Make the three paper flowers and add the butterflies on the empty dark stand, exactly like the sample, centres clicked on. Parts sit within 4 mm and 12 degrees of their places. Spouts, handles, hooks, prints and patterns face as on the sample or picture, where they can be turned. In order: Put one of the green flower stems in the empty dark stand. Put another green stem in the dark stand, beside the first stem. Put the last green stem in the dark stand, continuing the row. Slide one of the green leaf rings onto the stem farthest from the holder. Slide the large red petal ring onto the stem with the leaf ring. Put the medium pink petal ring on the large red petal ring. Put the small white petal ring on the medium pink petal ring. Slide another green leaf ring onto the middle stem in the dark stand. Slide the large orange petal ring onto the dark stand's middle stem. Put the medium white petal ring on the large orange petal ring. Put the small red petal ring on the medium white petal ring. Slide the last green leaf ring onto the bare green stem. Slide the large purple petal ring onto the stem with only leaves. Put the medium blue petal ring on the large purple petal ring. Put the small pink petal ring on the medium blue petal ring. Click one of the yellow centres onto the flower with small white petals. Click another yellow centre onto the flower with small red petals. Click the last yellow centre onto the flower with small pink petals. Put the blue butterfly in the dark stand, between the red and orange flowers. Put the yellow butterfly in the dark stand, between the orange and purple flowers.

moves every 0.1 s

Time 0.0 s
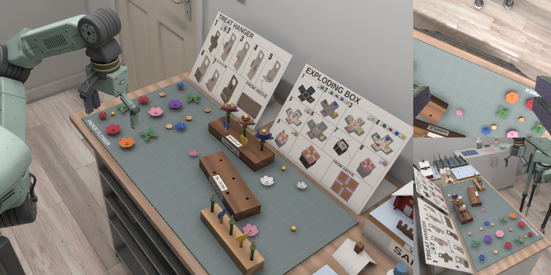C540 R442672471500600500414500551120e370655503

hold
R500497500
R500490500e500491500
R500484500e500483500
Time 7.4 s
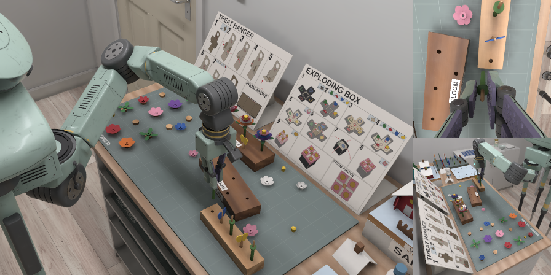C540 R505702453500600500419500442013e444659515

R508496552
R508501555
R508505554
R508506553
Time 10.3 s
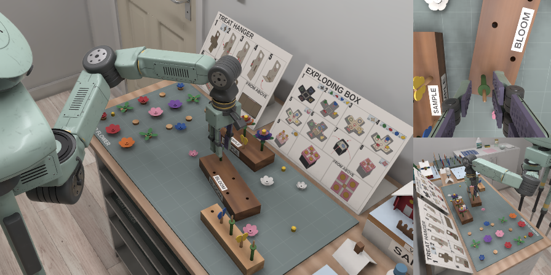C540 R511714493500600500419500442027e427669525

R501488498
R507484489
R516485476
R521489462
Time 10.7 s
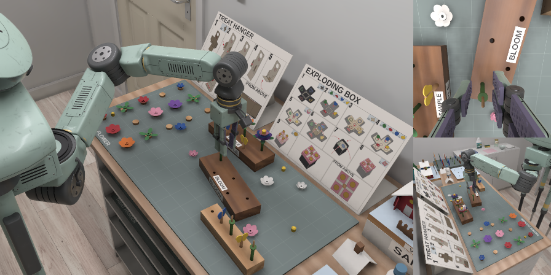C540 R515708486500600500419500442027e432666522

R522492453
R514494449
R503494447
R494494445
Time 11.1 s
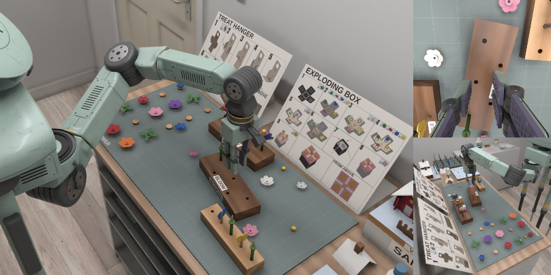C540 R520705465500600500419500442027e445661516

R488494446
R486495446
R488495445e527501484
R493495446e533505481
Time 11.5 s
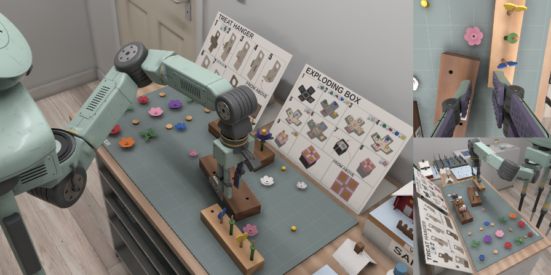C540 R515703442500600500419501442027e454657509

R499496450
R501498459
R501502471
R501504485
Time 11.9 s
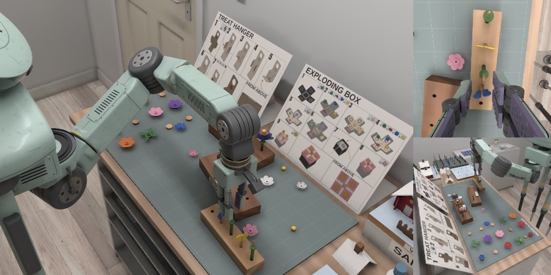C540 R515703427500600500419500442027e464656501

R501503495
hold
R500500500
hold
R500504500
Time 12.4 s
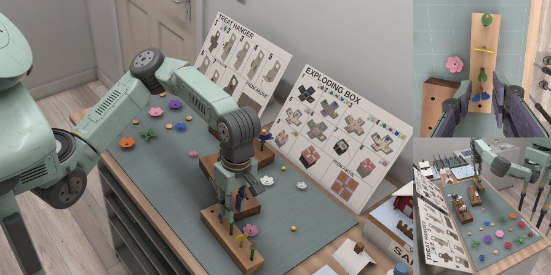C540 R515704426500600500419500442027e465656500

R500511500
R500517500
R501519501
R500518501
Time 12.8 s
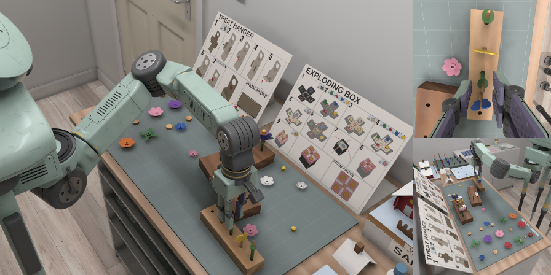C540 R515710426500600500419500442027e465659501

R500514500
R500510500500500500482
hold
R500502500
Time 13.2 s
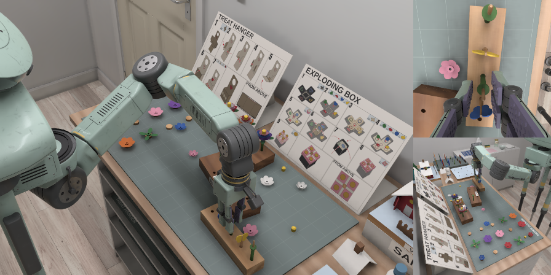C540 R515714426500600500419500442021e466661502

hold
R500495500
R500484500
R500472502
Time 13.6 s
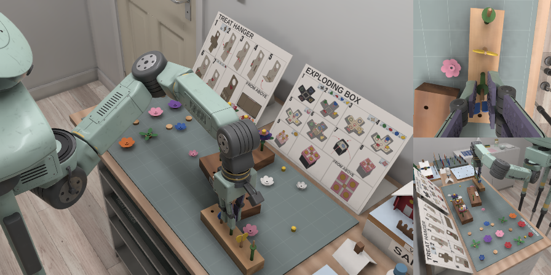C540 R515710426500600500419500442013e466660501

R500463508500500500495
R502465520
R503476535
R504489548
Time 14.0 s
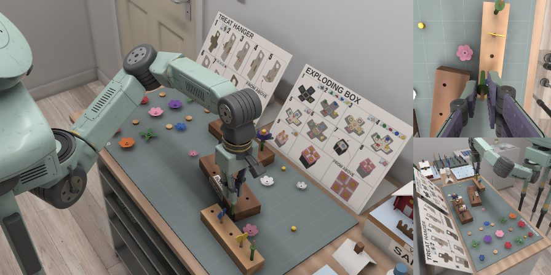C540 R516697437500600499419500442013e460656503

R505500554
R505508555
R505511555
R505513553
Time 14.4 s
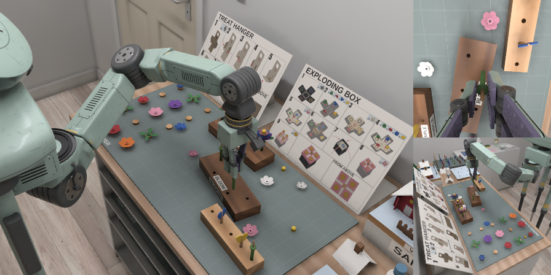C540 R518700460500600499419499442013e450661513

R504513548
R503512538
R502510525
R501508514
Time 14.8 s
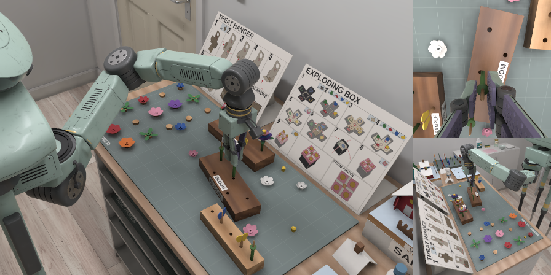C540 R519705474500600499419499442013e444666518

hold
hold
hold
hold
R500503500
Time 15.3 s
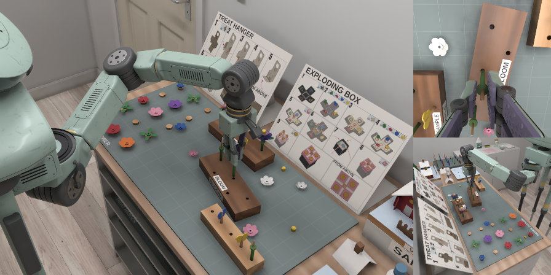C540 R519706474500600500419500442013e443667519

R500506500
R500511501
R500514500
R500516500
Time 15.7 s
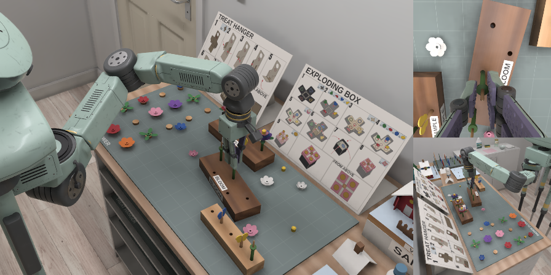C540 R519710475500600500419500442013e443669520

R500515500
R500510500
hold
hold
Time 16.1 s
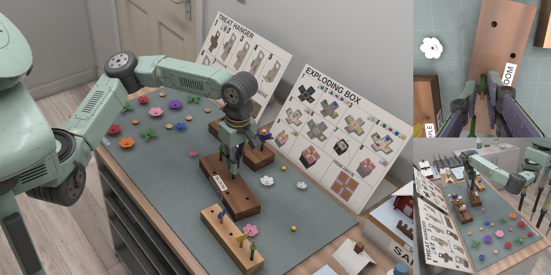C540 R519714475500600500419500442013e443671520

hold
hold
R500500500500500500514
hold
hold
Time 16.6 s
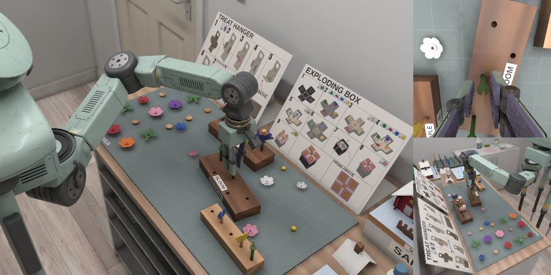C540 R519714474500600500419500442024e443671520

hold
R501499500
R501492499
R504485495
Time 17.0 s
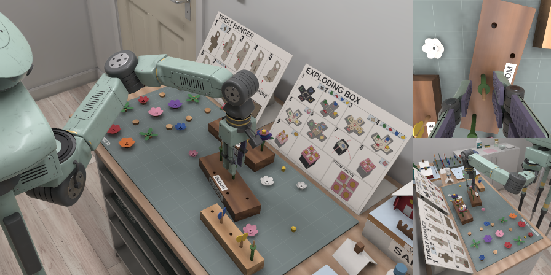C540 R519712474500600500419500442027e443670520

R512484483
R520488470
R524491458
R521493451
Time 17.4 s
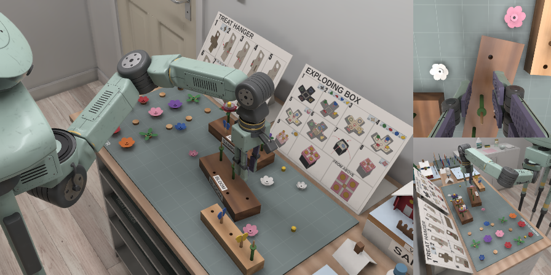C540 R528707461500600500419500442027e453666513

R512494447
R501494445
R493494445
R489494446
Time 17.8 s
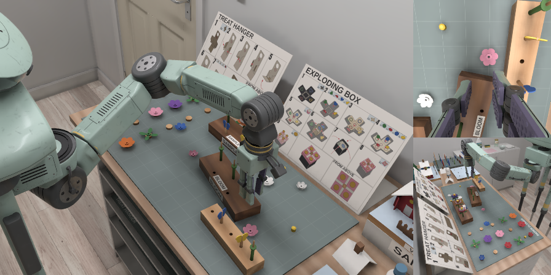C540 R528704438500600500419500442027e465661503

R490495445
R494495445
R499495448
R502496454
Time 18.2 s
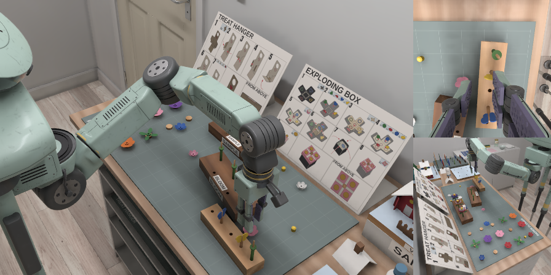C540 R526702416500600500419500442027e474657490

R503501466
R502504479
R501504491
R500501497
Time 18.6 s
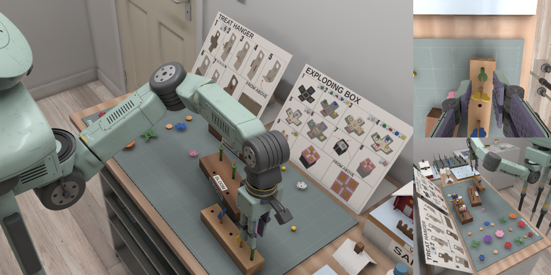C540 R527703408500600500419500442027e479657483

R500500500
hold
R500501501
R500508500
R500515500
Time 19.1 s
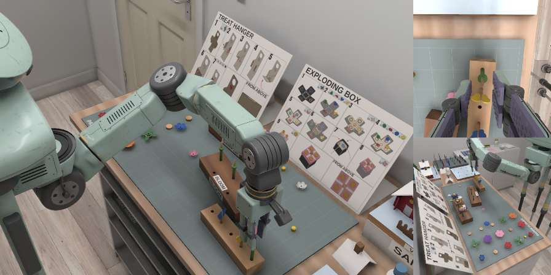C540 R527705408500600500419500442027e479657484

R501519500
R500519500
R500516500
R500512500500500500482
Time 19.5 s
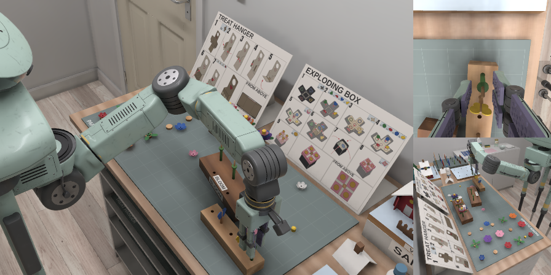C540 R527713408500600500419500442027e480661485

R500507500
hold
R500501500
R500498500
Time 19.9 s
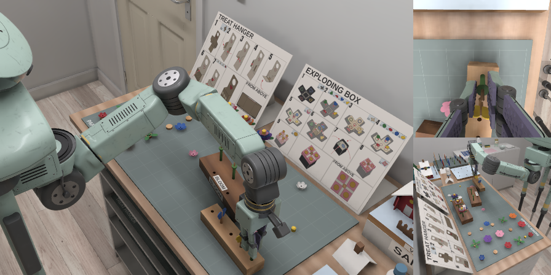C540 R527714408500600500419500442013e480661485

R500489500
R500476501
R500461505500500500495
R500452511e492484499
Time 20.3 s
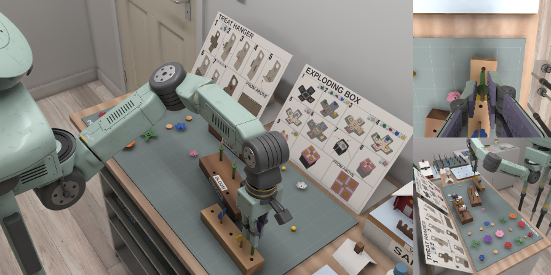C540 R527702409500600500419500442013e479657484

R501459524
R501473538
R501492550
R501506555
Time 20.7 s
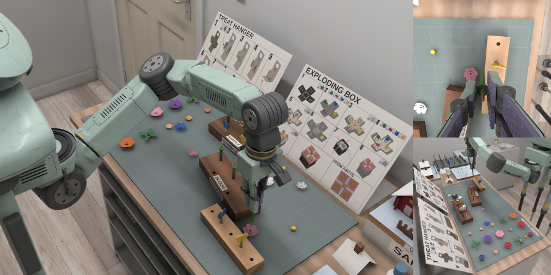C540 R527693426500600499419500442013e472655491

R502516556
R502520555
R501521551
R501521546
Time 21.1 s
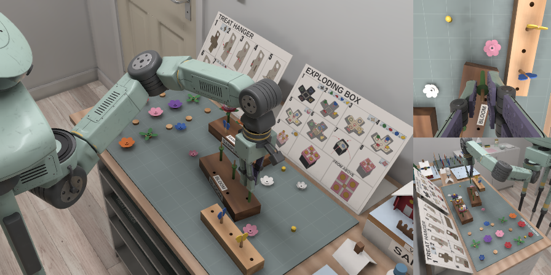C540 R527701448500600499419499442013e462661505

R501517533
R500513520
R500507509
R500502503
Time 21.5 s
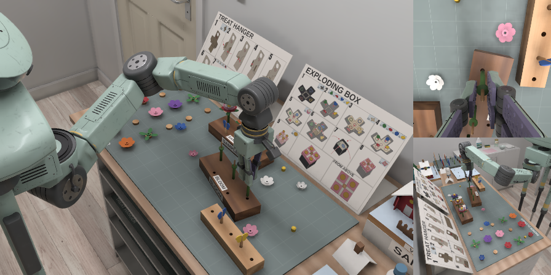C540 R527706456500600500419500442013e458665510

hold
hold
R500503499
R500507499
R500511499
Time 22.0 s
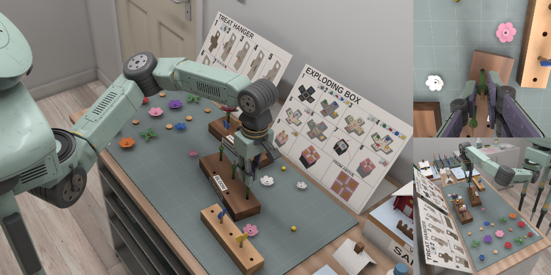C540 R527707456500600500419500442013e458666510

R500514500
R500516500
R500515500
R500510500
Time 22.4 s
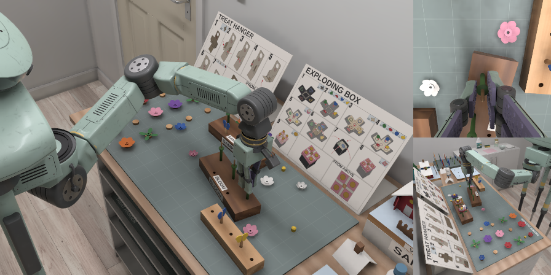C540 R528713456500600500419500442013e458668511

hold
hold
hold
hold
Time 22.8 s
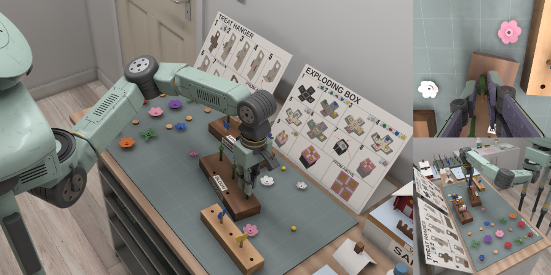C540 R527714456500600500419500442013e458669511

hold
hold
hold
hold
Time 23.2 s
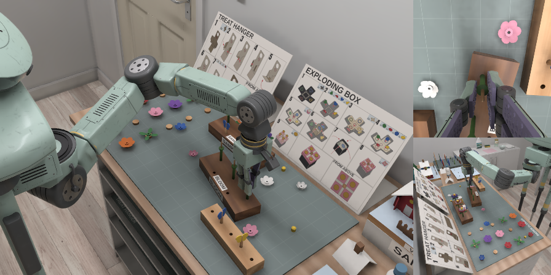C540 R527714456500600500419500442013e458669511

hold
R500500500500500500514
hold
hold
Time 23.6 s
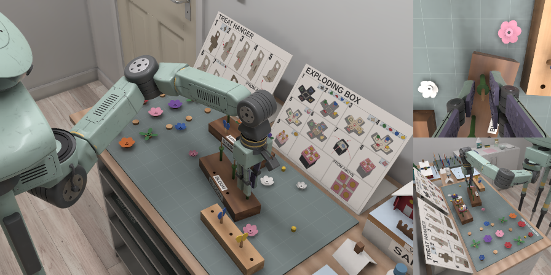C540 R527714456500600500419500442022e458669512

hold
hold
hold
R500496501
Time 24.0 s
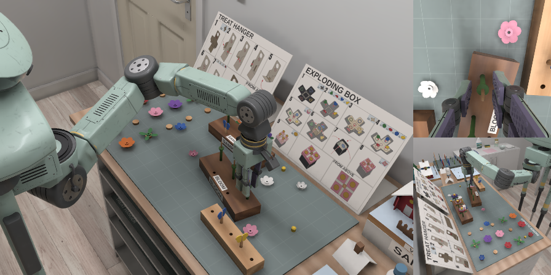C540 R527714456500600500419500442027e458669512

R500487501
R496477505
R487470514
R478471526
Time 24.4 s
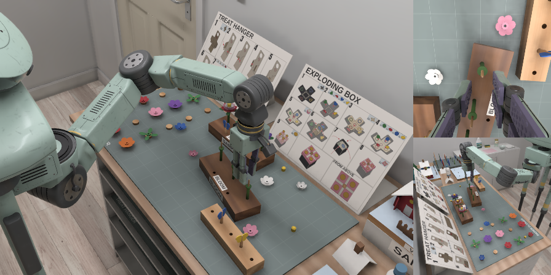C540 R524704460500600500419500442027e455665512

R470480534
R465489540
R464496542
R463500543e451505519
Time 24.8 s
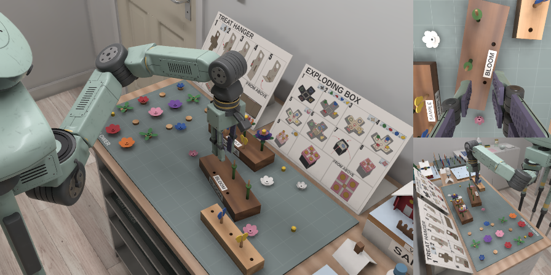C540 R510700476501600500419500442027e438665520

R463504543e447499514
R463506542e444494509
R463507542e446501508
R464508541e452510507
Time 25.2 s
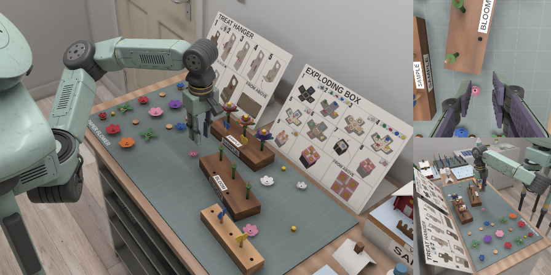C540 R494702493500600500419500442027e415665525

R465510541e450503501
R463511542e448500497
R464511540e453507497
R464512542e453501492
